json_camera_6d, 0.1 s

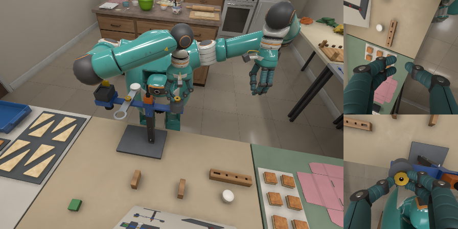R 24 -70 677, -2 68 73, -100 1 -5, 19, tips 0 -19 145, 12 19 146, -12 16 147. L 309 -94 630, -2 82 57, -8 -57 82, 15, tips 0 16 145, 12 -16 147, -12 -16 147. Base. Camera 805, 4 -68 -73
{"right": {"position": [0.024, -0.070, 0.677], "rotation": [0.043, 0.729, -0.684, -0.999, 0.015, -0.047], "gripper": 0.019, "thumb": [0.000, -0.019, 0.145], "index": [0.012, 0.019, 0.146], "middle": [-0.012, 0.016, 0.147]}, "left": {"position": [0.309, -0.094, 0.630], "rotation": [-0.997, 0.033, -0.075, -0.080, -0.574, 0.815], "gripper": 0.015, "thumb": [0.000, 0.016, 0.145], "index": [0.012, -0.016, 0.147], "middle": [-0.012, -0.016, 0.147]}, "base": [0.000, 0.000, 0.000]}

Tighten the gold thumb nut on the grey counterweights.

{"right": {"position": [0.024, -0.070, 0.677], "rotation": [-0.165, 0.713, -0.681, -0.986, -0.137, 0.096], "gripper": 0.003, "thumb": [0.000, -0.008, 0.141], "index": [0.012, 0.010, 0.143], "middle": [-0.012, 0.009, 0.144]}, "left": {"position": [0.309, -0.094, 0.630], "rotation": [-0.997, 0.033, -0.075, -0.080, -0.574, 0.815], "gripper": 0.015, "thumb": [0.000, 0.017, 0.145], "index": [0.012, -0.016, 0.147], "middle": [-0.012, -0.015, 0.147]}, "base": [0.000, 0.000, 0.000]}
